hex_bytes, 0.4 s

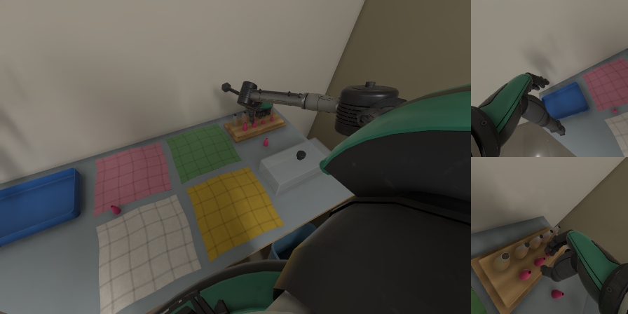R 96 516 653, 2 99 10, 58 -10 81, 29, tips 15 25 124, 24 69 125, 6 69 125, -10 40 66, -21 39 60. L -506 217 215, 0 100 0, 58 0 -81, 96, tips 15 12 123, 21 -106 124, 4 -106 125, -13 -107 122, -28 -104 102. Base. Head -36 49. Camera 592, 1 77 64, 100 -2 0

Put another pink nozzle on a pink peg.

5EB7106CD8A57BD72EA948017EC7FE80080C80080080D800800800800800800800800800800800800800000800800800800800800800800800800800800800800800800800800800800
